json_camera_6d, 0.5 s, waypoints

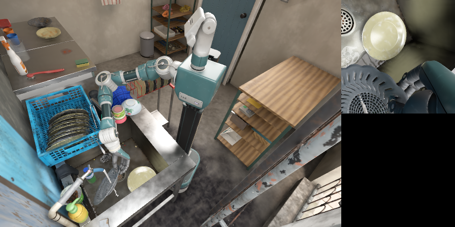R -283 306 947, -18 98 0, 60 11 80, 0, tips 18 44 123, 21 58 124, 6 50 126, -12 49 122, -28 52 110. Base. Camera 1251, 9 -66 -75
{"arm": {"position": [-0.283, 0.306, 0.947], "rotation": [-0.783, -0.145, 0.605, 0.595, 0.107, 0.796], "gripper": 0.000, "thumb": [0.018, 0.044, 0.123], "index": [0.021, 0.058, 0.124], "middle": [0.006, 0.050, 0.126], "ring": [-0.012, 0.049, 0.122], "little": [-0.028, 0.052, 0.110]}, "base": [0.000, 0.000, 0.000]}

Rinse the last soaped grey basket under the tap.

{"arm": {"position": [-0.272, 0.255, 0.957], "rotation": [-0.665, -0.090, 0.742, 0.736, 0.089, 0.671], "gripper": 0.000, "thumb": [0.008, 0.057, 0.117], "index": [0.021, 0.050, 0.122], "middle": [0.004, 0.040, 0.120], "ring": [-0.012, 0.050, 0.122], "little": [-0.028, 0.052, 0.110]}, "base": [0.000, 0.000, 0.000]}
